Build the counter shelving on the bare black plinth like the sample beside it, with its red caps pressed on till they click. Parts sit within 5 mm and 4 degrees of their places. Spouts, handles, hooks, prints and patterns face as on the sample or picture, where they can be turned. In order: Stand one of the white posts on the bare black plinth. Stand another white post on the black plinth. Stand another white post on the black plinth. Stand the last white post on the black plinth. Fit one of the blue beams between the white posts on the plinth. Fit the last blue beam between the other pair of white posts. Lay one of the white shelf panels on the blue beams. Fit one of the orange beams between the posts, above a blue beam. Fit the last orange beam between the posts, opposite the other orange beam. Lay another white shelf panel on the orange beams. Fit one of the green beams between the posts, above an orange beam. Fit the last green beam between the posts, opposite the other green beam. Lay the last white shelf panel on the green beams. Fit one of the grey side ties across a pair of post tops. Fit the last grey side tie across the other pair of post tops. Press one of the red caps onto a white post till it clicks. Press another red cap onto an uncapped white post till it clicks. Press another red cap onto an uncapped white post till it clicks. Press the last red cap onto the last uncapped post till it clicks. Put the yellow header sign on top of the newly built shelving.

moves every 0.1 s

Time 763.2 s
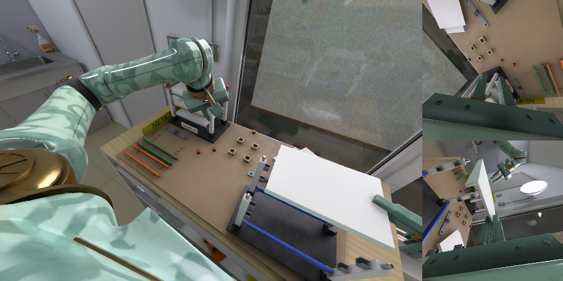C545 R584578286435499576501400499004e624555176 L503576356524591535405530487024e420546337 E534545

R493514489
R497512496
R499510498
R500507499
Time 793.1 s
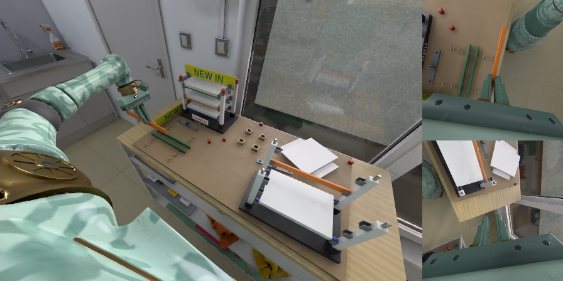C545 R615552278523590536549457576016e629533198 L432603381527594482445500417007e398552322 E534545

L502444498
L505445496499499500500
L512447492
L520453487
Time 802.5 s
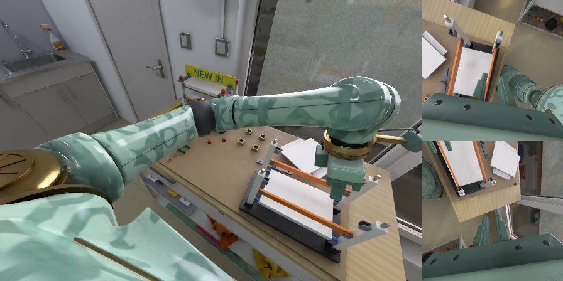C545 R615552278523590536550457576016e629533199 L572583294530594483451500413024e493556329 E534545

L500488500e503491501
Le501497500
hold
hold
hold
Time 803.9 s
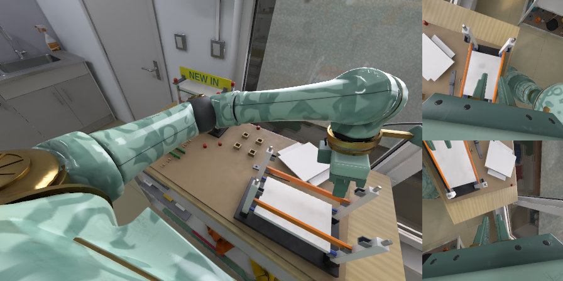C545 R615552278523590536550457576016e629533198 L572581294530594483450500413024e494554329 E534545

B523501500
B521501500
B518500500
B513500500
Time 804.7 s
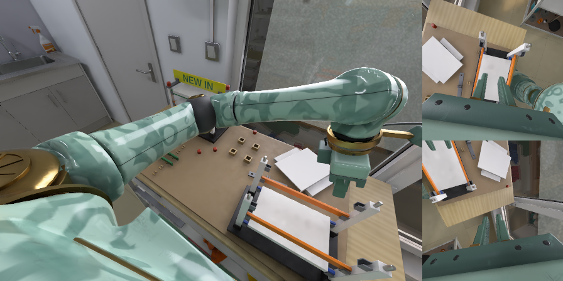C545 R615552278523590536549457576016e629533199 L572581294530594483450500413024e494554329 E534545

hold
hold
hold
hold
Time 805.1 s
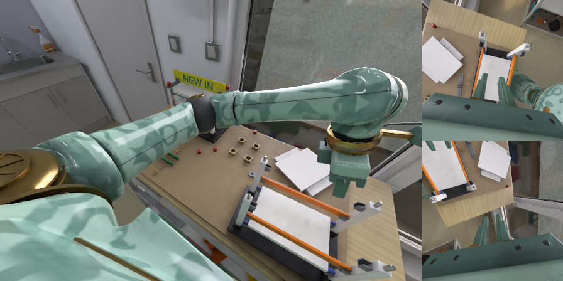C545 R615552278523590536550457576016e629533198 L572581294530594483450500413024e494554329 E534545

R499500499 L499501499
R500506500e501507501 L500506500e497493506
R500515501e502516502 L500514501e496491510
R500522501e502523502 L500522501e496498510
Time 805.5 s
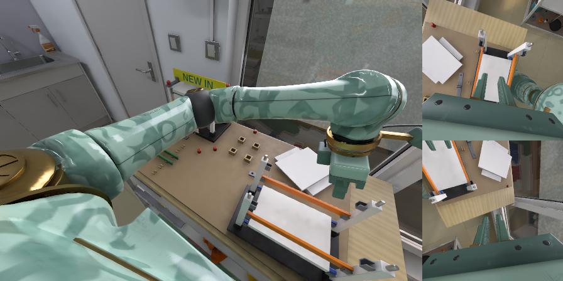C545 R614553278523590536550457576016e629534198 L572582293530594483450500413024e493550331 E534545

R500524500e502524501 L500525501e497504508
R500521500e502521501 L499521500e499506507
R500519500e502520502 L499519500e500508506
R499519499e502521502 L499519500e501509505
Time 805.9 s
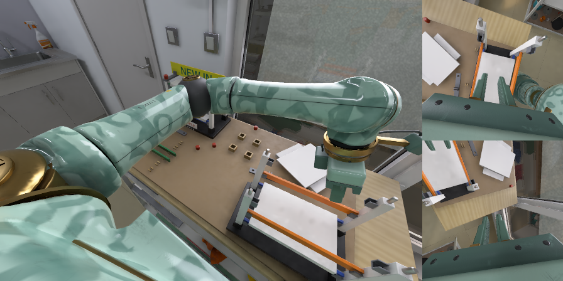C545 R613554276523590536550457576016e629535197 L571583292530594483450500413024e491544332 E534545

R499518499e502520502 L499517499e501508505
R499515499e502518502 L499515499e501505505
R499509499e502514503 L499510499e501501505
Le500496503
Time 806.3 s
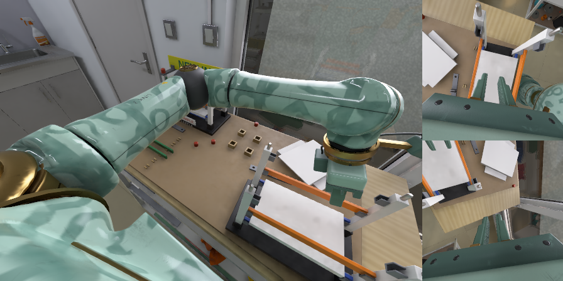C545 R612553274523590536549457576016e628535196 L570581289530594483450500413024e489538332 E534545

hold
hold
hold
hold
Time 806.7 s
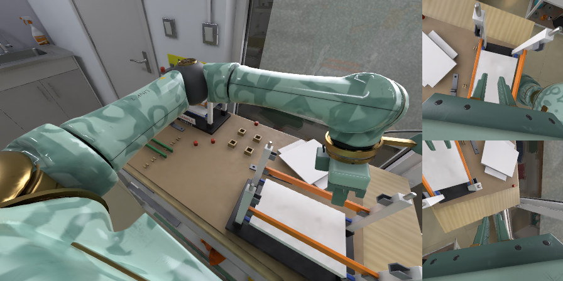C545 R612552274523590536549457576016e628534196 L569580289530594483450500413024e489536332 E534545

Le502507499
Le503522498
Le506535495
L500500499e508540491
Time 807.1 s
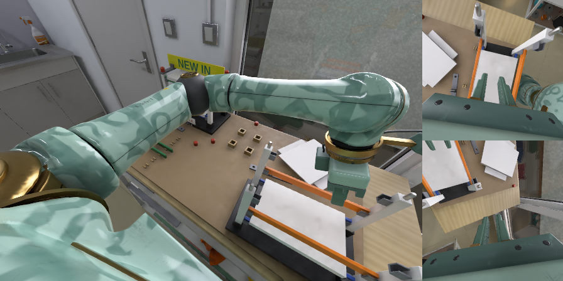C545 R612552274523590536549457576016e628534196 L569581289530594483450500413024e490545331 E534545

Le508538488
L500499499e509536485
Le510535483
Le510533480
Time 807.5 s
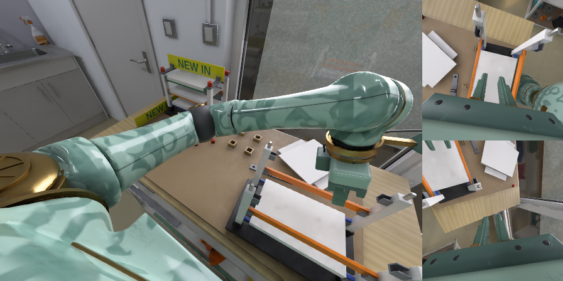C545 R612552274523590536550457576016e628534196 L569580289530594483450500413024e494561325 E534545

L501500500e509526481
Le505514489
hold
hold
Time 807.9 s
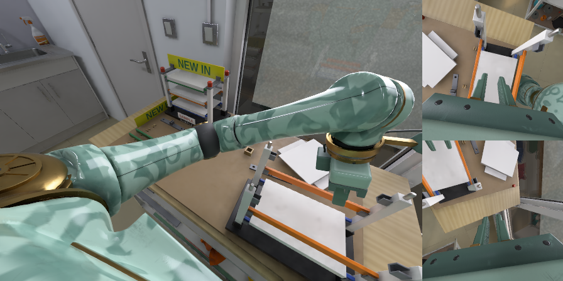C545 R612552274523590536550457576016e628534196 L569581289530594483450500413024e497568320 E534545

L500500501
L506500505501501499500
L513499511501502497500
L522499519503504493500
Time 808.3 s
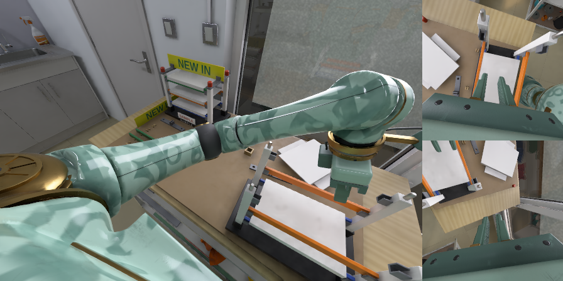C545 R612552274523590536550457576016e628534196 L572581292531594483449501414024e498568319 E534545

L528499526506507488540
L531499534508509485540
L532498541510510483540
L528498547512510482540
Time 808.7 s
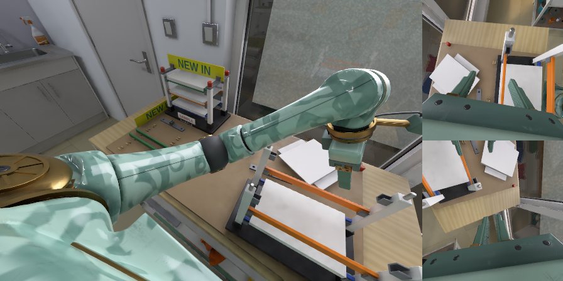C545 R612552274523590536550457576016e628534196 L585581306547587488441521422072e501574313 E534545

L523498550513509482536
L516499552513508482500
L510500554514508482500
L502507552515508483500
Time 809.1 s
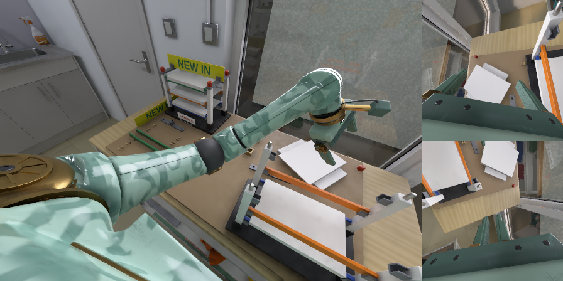C545 R612552274523590536550457576016e628534196 L593581329567574495440550438108e497576315 E534545

L495516547516507483500
L487527536516506483500
L480536524516505484500
L478540513517505485500e460542482
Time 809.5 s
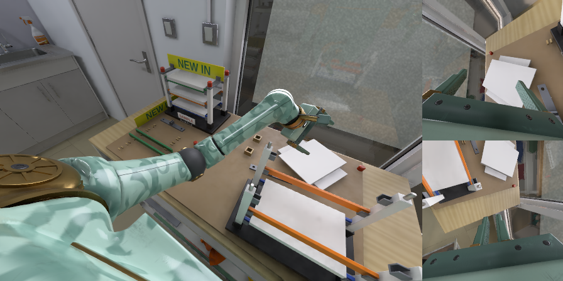C545 R612552274523590536550457576016e628534196 L588593344582557503449575459108e483589315 E534545

L478540506517504485500
L482536502515503488500
L487530502511502491500
L492523501506501495500
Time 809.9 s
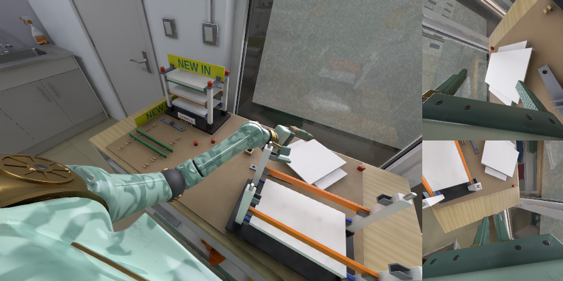C545 R612552274523590536550457576016e628534196 L580608346591540509462590479108e469601307 E534545

L495517500502500498500
L498513500
L499510500
L499505499
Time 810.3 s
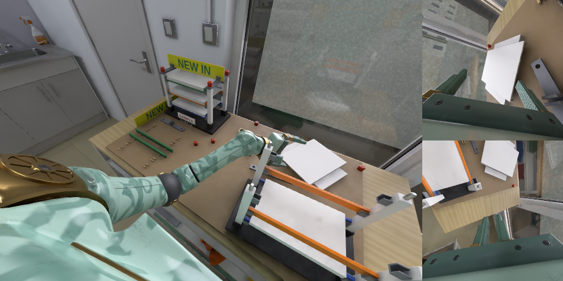C545 R612552274523590536550457576016e628534196 L579615346592538510464591481108e467603305 E534545

hold
hold
hold
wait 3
L501503500
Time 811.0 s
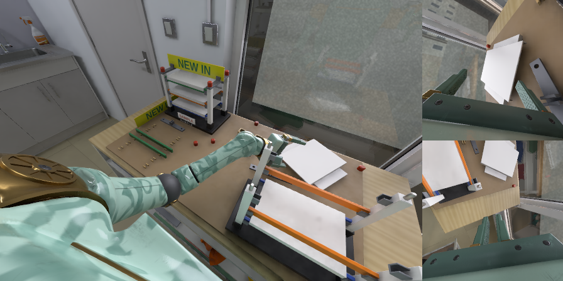C545 R612552274523590536550457576016e628534196 L578615346592539510464591481108e467603305 E534545

L502507500
L502509500
L503509500
L504507500
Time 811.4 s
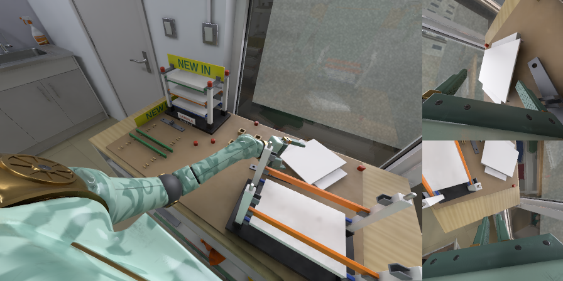C545 R612552274523590536550457576016e628534196 L580619346592539510464591481108e468603304 E534545

L506504500
L507503501
L508501501
L509500501
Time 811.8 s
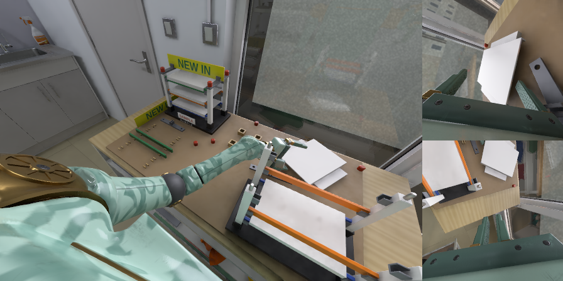C545 R612552274523590536550457576016e628534196 L582621347592539509463591481108e471602305 E534545

L509500501
L508501501
L508500501
L508499500
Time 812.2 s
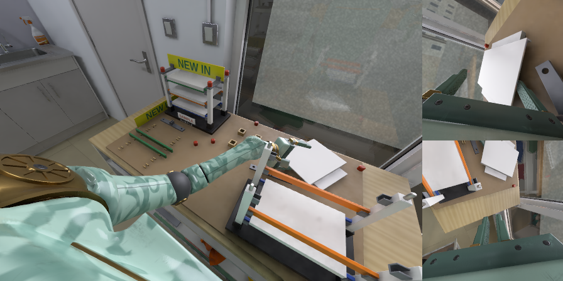C545 R612552274523590536550457576016e628534196 L587621347592539509464591481108e475601305 E534545

L506500500501500500483
L503500500501500499500
L500499499501500497471
L499498499501500497500
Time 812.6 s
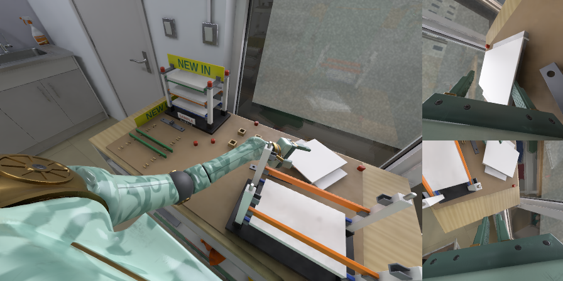C545 R612552274523590536550457576016e628534196 L588621347593537510465592482074e476600305 E534545

L498498499502500497483
L498499499502500497500
L499499499501500497484
L499498499501500498500
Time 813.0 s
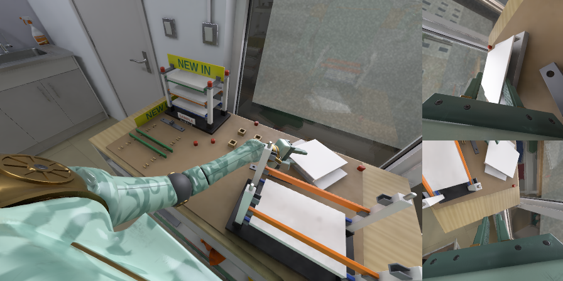C545 R612552274523590536550457576016e628534196 L588621347594532511469594485042e475601304 E534545

L498498499501500498483
L498498499502500497500
L499499499502500497484
L499499499501500497500
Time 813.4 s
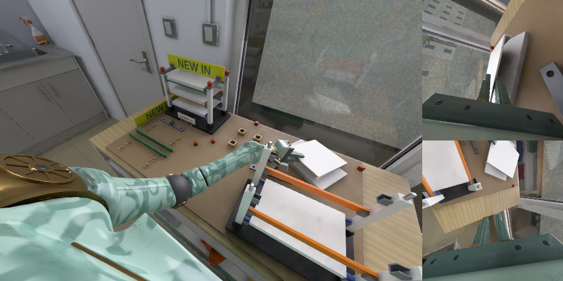C545 R612552274523590536550457576016e628534196 L588620347595529511472595487011e474602303 E534545

L498499499501500497500
hold
hold
L500499500
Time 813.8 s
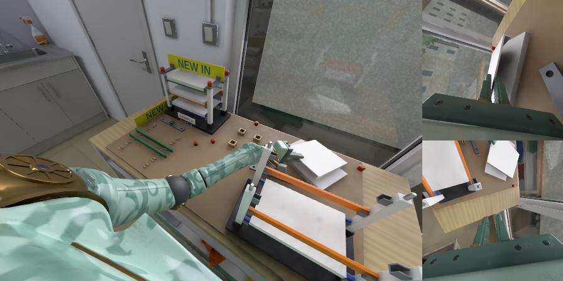C545 R612552274523590536550457576016e628534196 L587620346596526511475596488008e473603303 E534545

L500499500500500500492
hold
hold
hold
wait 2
